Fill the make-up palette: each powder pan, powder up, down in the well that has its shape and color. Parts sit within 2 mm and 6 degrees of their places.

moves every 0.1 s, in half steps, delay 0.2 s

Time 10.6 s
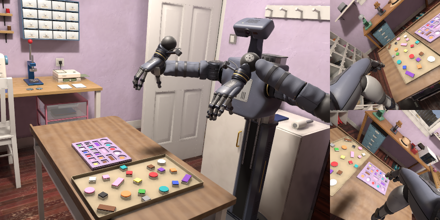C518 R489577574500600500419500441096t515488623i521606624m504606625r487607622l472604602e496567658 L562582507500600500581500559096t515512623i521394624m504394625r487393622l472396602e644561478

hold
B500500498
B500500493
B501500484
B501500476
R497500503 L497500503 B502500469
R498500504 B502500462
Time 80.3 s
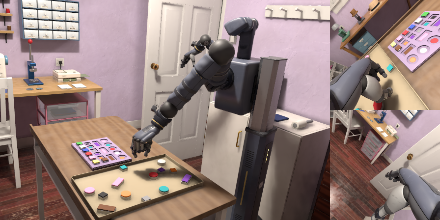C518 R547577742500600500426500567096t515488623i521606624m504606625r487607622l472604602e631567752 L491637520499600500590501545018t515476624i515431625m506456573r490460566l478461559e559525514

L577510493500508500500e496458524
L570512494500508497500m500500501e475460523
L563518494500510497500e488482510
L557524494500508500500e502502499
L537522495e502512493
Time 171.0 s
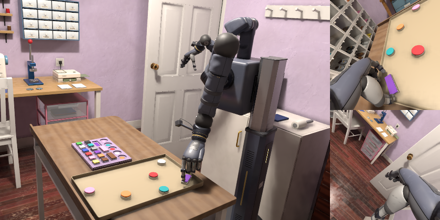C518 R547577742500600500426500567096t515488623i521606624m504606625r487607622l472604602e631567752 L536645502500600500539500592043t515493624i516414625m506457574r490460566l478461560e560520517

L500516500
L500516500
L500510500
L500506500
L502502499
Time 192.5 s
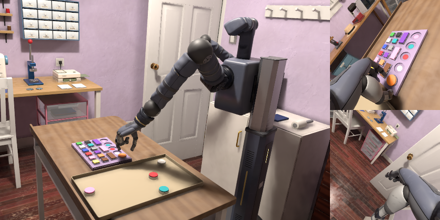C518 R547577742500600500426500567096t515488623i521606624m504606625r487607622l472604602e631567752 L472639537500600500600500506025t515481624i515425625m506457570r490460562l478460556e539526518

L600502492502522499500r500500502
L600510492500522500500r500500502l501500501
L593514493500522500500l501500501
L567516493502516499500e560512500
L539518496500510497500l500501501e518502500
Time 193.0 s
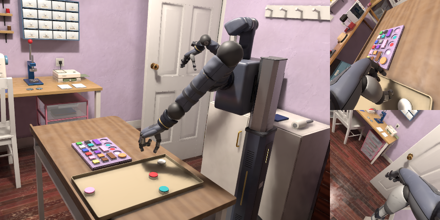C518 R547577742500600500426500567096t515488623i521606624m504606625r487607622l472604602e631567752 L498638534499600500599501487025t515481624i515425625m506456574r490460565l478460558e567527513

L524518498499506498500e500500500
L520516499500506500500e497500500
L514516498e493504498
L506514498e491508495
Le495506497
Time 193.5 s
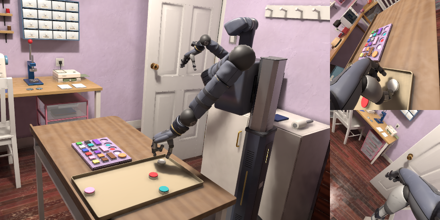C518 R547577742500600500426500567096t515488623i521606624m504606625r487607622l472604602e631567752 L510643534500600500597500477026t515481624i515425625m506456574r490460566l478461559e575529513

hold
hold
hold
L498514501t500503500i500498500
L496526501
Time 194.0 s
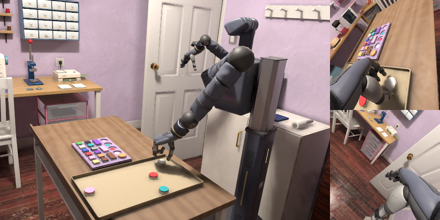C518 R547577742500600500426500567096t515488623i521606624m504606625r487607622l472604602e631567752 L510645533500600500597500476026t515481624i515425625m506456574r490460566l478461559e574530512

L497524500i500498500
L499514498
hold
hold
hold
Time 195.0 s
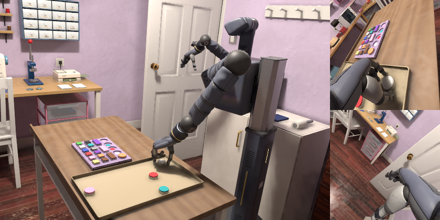C518 R547577742500600500426500567096t515488623i521606624m504606625r487607622l472604602e631567752 L510649533500600500597500476028t515483624i515424625m506456574r490460566l478461559e571533510

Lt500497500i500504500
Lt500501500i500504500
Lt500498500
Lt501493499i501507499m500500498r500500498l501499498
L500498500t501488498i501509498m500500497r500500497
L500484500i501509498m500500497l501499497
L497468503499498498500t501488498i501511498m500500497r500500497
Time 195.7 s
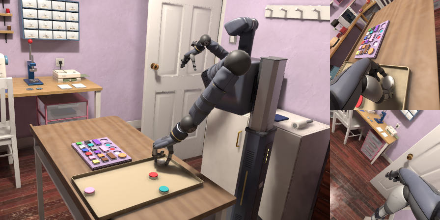C518 R547577742500600500426500567096t515488623i521606624m504606625r487607622l472604602e631567752 L510649533500600500597500476021t515479624i515429625m507456574r490460566l479461559e571533510

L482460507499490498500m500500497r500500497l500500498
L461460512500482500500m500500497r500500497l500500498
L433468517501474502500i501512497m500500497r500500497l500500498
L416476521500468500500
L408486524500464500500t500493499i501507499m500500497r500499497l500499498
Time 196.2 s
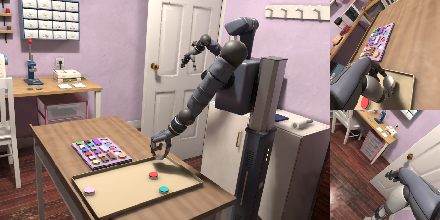C518 R548577742500600500426500567096t515488623i521606624m504606625r487607622l472604602e631567752 L504640535500600500599500486016t515475624i515432625m507456568r490460561l479460555e559521516

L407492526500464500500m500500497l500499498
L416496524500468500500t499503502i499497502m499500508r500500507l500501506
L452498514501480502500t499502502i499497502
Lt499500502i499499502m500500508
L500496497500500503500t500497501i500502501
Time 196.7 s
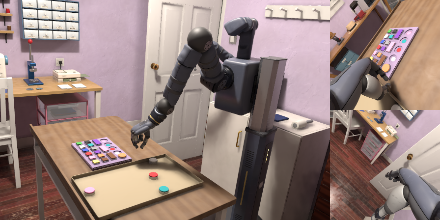C518 R547577742500600500426500567096t515488623i521606624m504606625r487607622l472604602e631567752 L482637541501600500599499514001t516465623i517442624m506457566r490459559l478460554e534517527

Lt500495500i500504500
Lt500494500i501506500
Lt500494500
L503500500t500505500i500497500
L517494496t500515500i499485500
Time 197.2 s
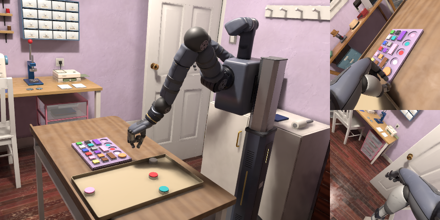C518 R548577742500600500426500567096t515488623i521606624m504606625r487607622l472604602e631567752 L480637541500600500599500517000t515462625i516443626m506457574r490460566l478461559e533517527

L535488489500502500500t500522500i499478500
L552492485500504500500i499483500
L564502483500506500500
L566514482500506500500
L561524483500504500500
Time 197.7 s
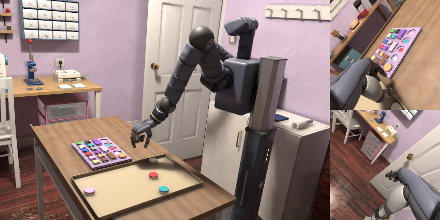C518 R547577742500600500426500567096t515488623i521606624m504606625r487607622l472604602e631567752 L487636539500600500599500515024t515480625i516426626m506457574r490460566l478461559e539515525

L544534487500504497500
L525536492499504498500e496528483
L510528497
L504518499
L502510499
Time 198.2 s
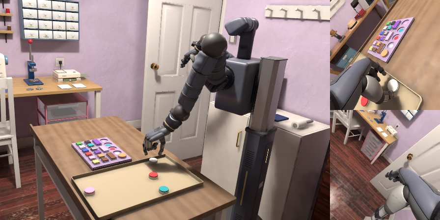C518 R548577741500600500426500567096t515488623i521606624m504606625r487607622l472604602e631567752 L501643536500600500599500511028t515483625i515423626m506457574r490460566l478461559e548521518

hold
hold
hold
L498512501
L500524500
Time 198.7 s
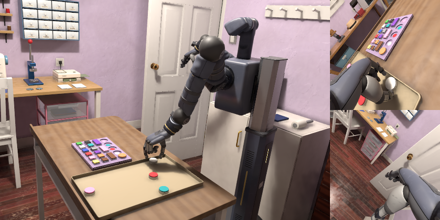C518 R547577742500600500426500567096t515488623i521606624m504606625r487607622l472604602e631567752 L501645535500600499599500511028t515483625i515423626m506457574r490460566l478461559e547523517

L500522500
L500514500
hold
hold
hold
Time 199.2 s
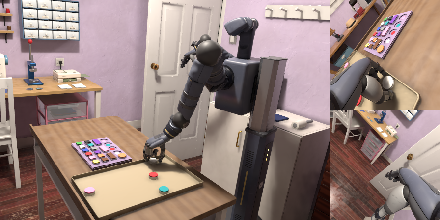C518 R547577741500600500426500567096t515488623i521606624m504606625r487607622l472604602e631567752 L501650535500600499599500511028t515483625i515424626m506457574r490460566l478461559e545527516

hold
Lt500493500i500506500
hold
Lt500493500i500507500
Lt500499500i500502500
Lt500495499i501506499
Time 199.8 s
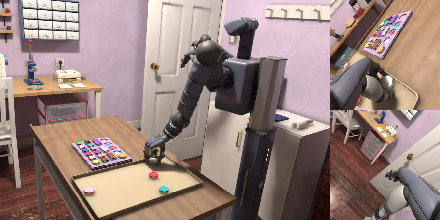C518 R547577742500600500426500567096t515488623i521606624m504606625r487607622l472604602e631567752 L501650536500600500599500511021t515478625i515428626m507457574r490460566l478461559e545528516

Lt501490498i502511498m500500497r500500497l501500498
Lt501487497i502513497
Lm500500497r500500497l501500497
L500492500t501487497i501513497m500500497r500500497
L500476500i501513497m500500497r500500497l501500498
L490462503502496499500m500500497r500500497l500500498
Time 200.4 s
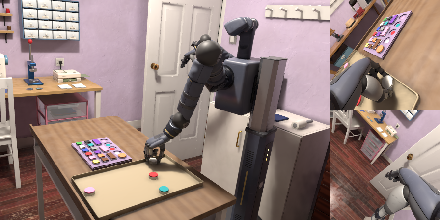C518 R547577742500600500426500567096t515488623i521606624m504606625r487607622l472604602e631567752 L501650535500600499599500511019t515477625i515429626m507457571r490460563l479461557e544528516

L472458507502492499500
L446462514500486500500m500500497r500500497l500500498
L423472520498480501500
L407482526500478500500m500500497r500499498l500499498e422486544
L402490527500478500500e418494545
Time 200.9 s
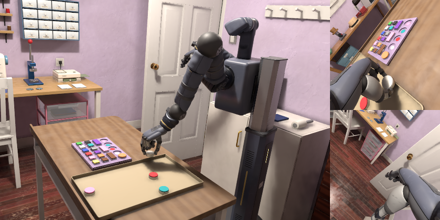C518 R548577742500600500426500567096t515488623i521606624m504606625r487607622l472604602e631567752 L495641537500600500599500517019t515477625i515429626m507457567r490460559l479461554e543520521

L404494528501480502500e424504543
L404500528501478502500m500499499r499499499l500499499e428514539
L414508525501480502500e438524531
L431516521500484500500
L455518514498488501500m500499499r500499499l500499499
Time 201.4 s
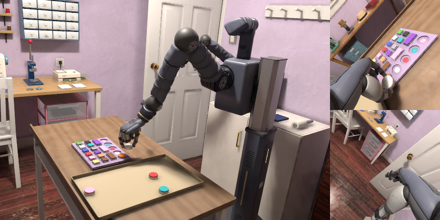C518 R547577742500600500426500567096t515488623i521606624m504606625r487607622l472604602e631567752 L469638544501600500593499536019t515477625i515429626m507456564r490459557l478459552e522519533

L481516505
L498512501501500502500
L502506499
L500504500
hold
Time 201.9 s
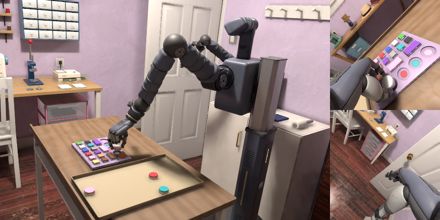C518 R547577742500600500426500567096t515488623i521606624m504606625r487607622l472604602e631567752 L459643547500600500590500544020t515477625i515429626m507455563r490458556l478458551e514525535

hold
hold
hold
L500506500
L500514500
L500514500
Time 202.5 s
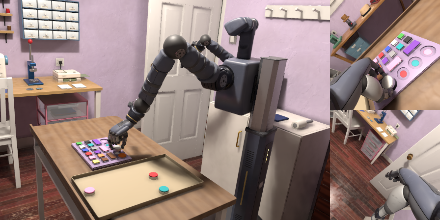C518 R547577742500600500426500567096t515488623i521606624m504606625r487607622l472604602e631567752 L459643547500600500590500544020t515477625i515429626m507455562r490458556l478458551e514526535

L500510500
L501510502
L503510500
hold
hold
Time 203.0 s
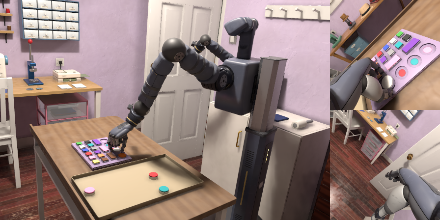C518 R547577742500600500426500567096t515488623i521606624m504606625r487607622l472604602e631567752 L459647547500600500590500544020t515477625i515429626m507455562r490458556l478458551e513529533

hold
L500502500t500493499i501507499
L500500500t500499500i500500501
Lt500501500i500498500
L500498500t500503500i500497500
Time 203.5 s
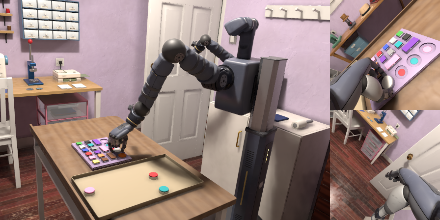C518 R548577742500600500426500567096t515488623i521606624m504606625r487607622l472604602e631567752 L459647547500600500590500544021t515477625i515429626m507455562r490458556l478458551e513530533

L500494500t500504500i500496500
L500486500t500505500i500495500m500501503r500501502l500501501
L500472500m500501506r500503503l501503503
L503464497r500502506l500501504
L520468481500504500500m500500506l500501503
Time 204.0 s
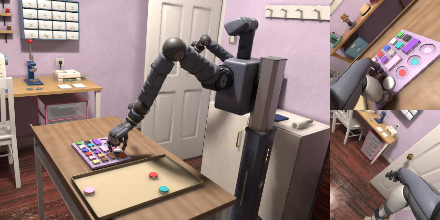C518 R547577741500600500426500567096t515488623i521606624m504606625r487607622l472604602e631567752 L459645547500600500590500544028t515483625i515424626m507456564r490458557l478459551e514528534

L540476461500510500500m500500506r500500503l501501505
L559482440500514500500r500500502
L572488427500516500500r500500502l501500504
L578494422500518500500m500500501r500500502l500500502
L578498422500518500500r500500502e594498453
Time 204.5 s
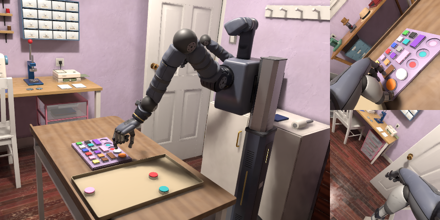C518 R547577742500600500426500567096t515488623i521606624m504606625r487607622l472604602e631567752 L469638537500600500593500537030t515484625i515422626m507456573r490460563l479461558e523520532

L579502423500516500500r500500502
L579504423499516498500
L578510422499518498500
L576516423499518498500
L564524439500514500500
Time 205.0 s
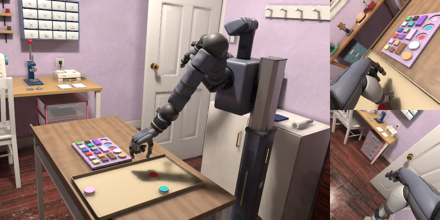C518 R547577742500600500426500567096t515488623i521606624m504606625r487607622l472604602e631567752 L490638516500600500598500521030t515484625i515422626m507456574r490460566l479461560e550520518

L545528457500510500500
L522524476499506498500
L505518493
hold
L500502500500500500500
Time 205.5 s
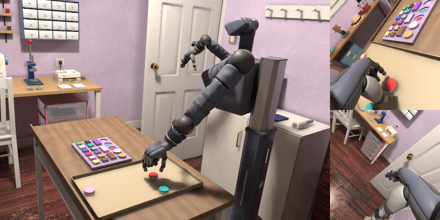C518 R548577741500600500426500567096t515488623i521606624m504606625r487607622l472604602e631567752 L502644504500600500599500511030t515484625i515422626m507456574r490460566l479461560e574533511

hold
hold
L500514500
L502526499
L502522499
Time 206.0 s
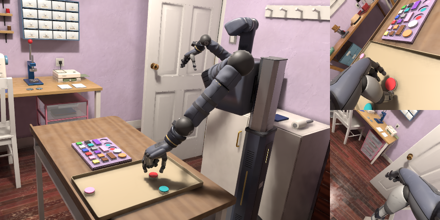C518 R548577742500600500426500567096t515488623i521606624m504606625r487607622l472604602e631567752 L502645504500600500599500511030t515484625i515422626m507456574r490460566l479461560e574533510

L503512500
hold
hold
L498500501
hold
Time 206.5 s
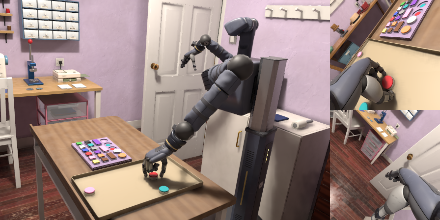C518 R548577742500600500426500567096t515488623i521606624m504606625r487607622l472604602e631567752 L503649504500600500599500511030t515484625i515422626m507456574r490460566l479461560e574537509

hold
hold
Lt500494500i500507500
hold
Lt500494500i500507500
Lt500495500i500508500
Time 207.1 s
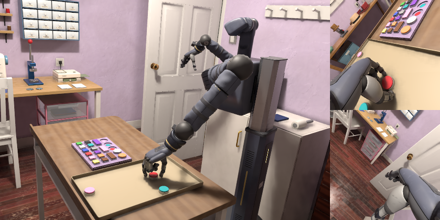C518 R548577742500600500426500567096t515488623i521606624m504606625r487607622l472604602e631567752 L503649504500600500599500511028t515483625i515424626m507456574r490460566l479461560e573537509

Lt500498499i500504499
Lt500494498i501508498m500500499r500500499l500500499
Lt501489498i502511497m500500497r500500497l501500497
Lt501487497i502512497
L500490500m500500497r500500497l501499497
L500474500m500500497r500500497l501499497
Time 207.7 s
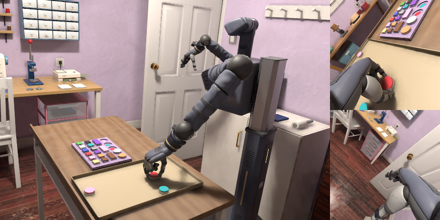C518 R547577742500600500426500567096t515488623i521606624m504606625r487607622l472604602e631567752 L503649504500600500599500511021t515479624i515431626m507456573r490460565l479461558e573537509

L492464509t501488498m500500497
L475462526m500500497r500500497l500500498
L453466547
L435474565m500500497r500499497l500500498
L425482578e391458529
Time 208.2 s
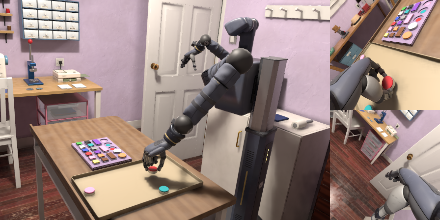C518 R548577741500600500426500567096t515488623i521606624m504606625r487607622l472604602e631567752 L500643507500600500599500511020t515478624i515431625m507456568r490460560l479460554e571531511

L423488580m500500497l500499498e386466535
L423492580e393478540
L423494580m500499498r499499499l500499499e401486544
L423496580e406492547
L423498580e412498550
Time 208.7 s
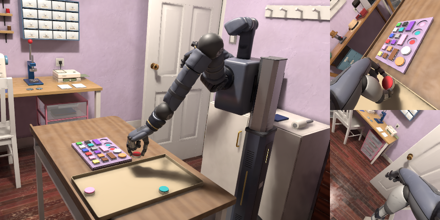C518 R547577742500600500426500567096t515488623i521606624m504606625r487607622l472604602e631567752 L481638527500600500599500511020t515478624i515431625m507456564r490459557l479459552e543521520

L423502580r500498499l500499500e417504551
L423506580e421510553
L431510573e432516546
L443516560e447522534
L464516538e464522519
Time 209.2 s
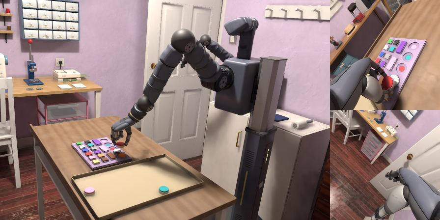C518 R547577742500600500426500567096t515488623i521606624m504606625r487607622l472604602e631567752 L460638548500600499599500511021t515478624i515431625m507455563r490457556l478458551e519520534

L484516516501500502500
L497512503
L500508500
L500502500
hold
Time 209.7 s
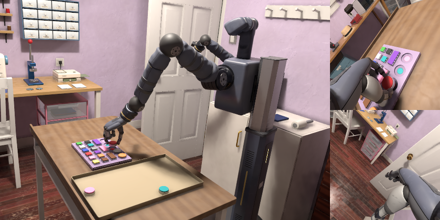C518 R547577741500600500426500567096t515488623i521606624m504606625r487607622l472604602e631567752 L452643557500600500599500511021t515478624i515431625m507455563r490457556l478458551e510526539

hold
hold
L500508500
L501514502
L498514501
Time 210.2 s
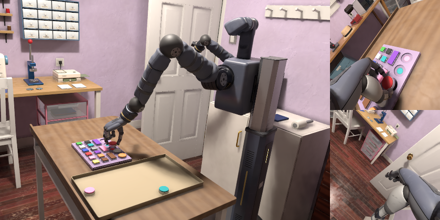C518 R547577742500600500426500567096t515488623i521606624m504606625r487607622l472604602e631567752 L452643557500600500599500511021t515478624i515431625m507455563r490457556l478458551e510526539

L498510501
L500510500
L500508500
L500504500
L500502500
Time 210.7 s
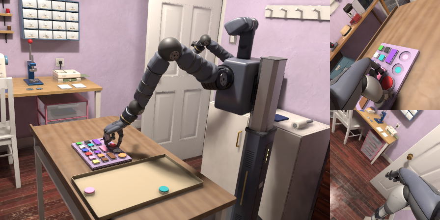C518 R547577742500600500426500567096t515488623i521606624m504606625r487607622l472604602e631567752 L452646557500600500599500511021t515478624i515431625m507455563r490457556l478458551e509529537

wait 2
L500500500t501494499i501506499
Lt500499500i500501500
L500498500t500502500i500498500
L500496500t500502500i500497500
L500492500t500503500i500496500
L500486500t500503500
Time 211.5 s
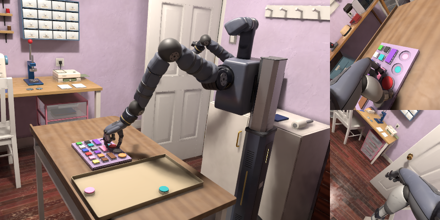C518 R547577742500600500426500567096t515488623i521606624m504606625r487607622l472604602e631567752 L452647557500600500599500511024t515480625i515429626m507455563r490457556l478458551e509530537

L500474500t500501500i500497500m500501504r500501502l500501501
L505466496m500502507r500502506l501502505
L519468476500494500500t500499500m500502508r500501504l500501503
L538478455500488500500m499500506l501501505
L554486434500482500500m499499504r500502504l501501504e543474480
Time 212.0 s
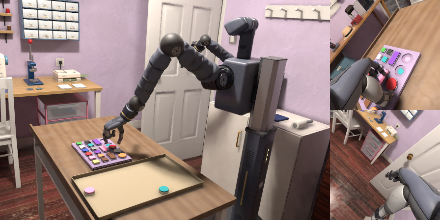C518 R547577742500600500426500567096t515488623i521606624m504606625r487607622l472604602e631567752 L452641556500600500599500511027t515483624i515425626m507457568r490459560l478460554e511525539

L564490418500478500500m500499503e549476475
L570492413500478500500m500500502l500500502e555480469
L570494413500478500500r500500502l500500501
L572498414499478498500
L570500413499478498500r500499501
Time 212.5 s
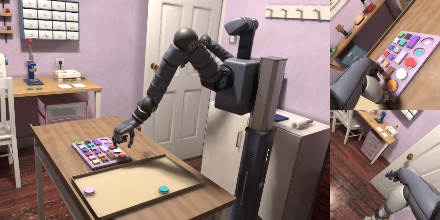C518 R547577742500600500426500567096t515488623i521606624m504606625r487607622l472604602e631567752 L468637537499600500596501529027t515482624i515425626m506456574r490461564l479461559e523518532

L570500413499478498500r500499501
L569502414499478498500
L569502414500478500500e553498479
L570504413500478500500e553502482
L570506413499476498500e554506481
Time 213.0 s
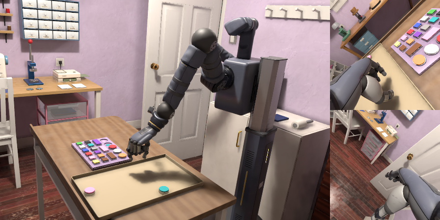C518 R547577742500600500426500567096t515488623i521606624m504606625r487607622l472604602e631567752 L487638513500600500588500548027t515482624i515425626m506457574r490460566l479461559e540517524

L569506414499476498500e554510481
L569510414500478500500e551514480
L569514417500480500500e546518480
L556518430499482498500e534522482
L540522448499486498500
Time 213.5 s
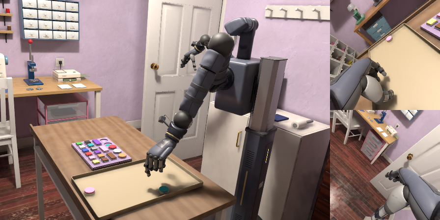C518 R548577742500600500426500567096t515488623i521606624m504606625r487607622l472604602e631567752 L506640489499600500575500566027t515482624i515425626m506457574r490460566l479461559e555520518

L522522474499492498500
L506516492
hold
L498502501500500500500
hold
